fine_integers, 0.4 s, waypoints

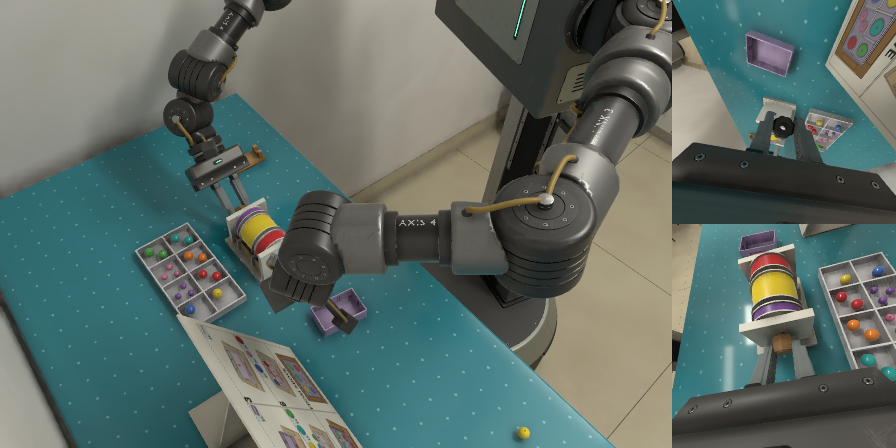R 612 -22 829, -19 68 -70, 96 27 0, 22. L 584 244 927, -8 -49 -87, 98 13 -17, 28. Base. Camera 721 736 1692, -24 -59 -77, -92 38 0
61189,-2159,82883,-14752,-19461,-6113,2153,58366,24397,92695,17993,21553,-6501,2761,0,0,0

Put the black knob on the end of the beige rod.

61015,-1565,83048,-14725,-19428,-6146,32,58337,24438,92706,17970,21569,-6484,0,0,0,3
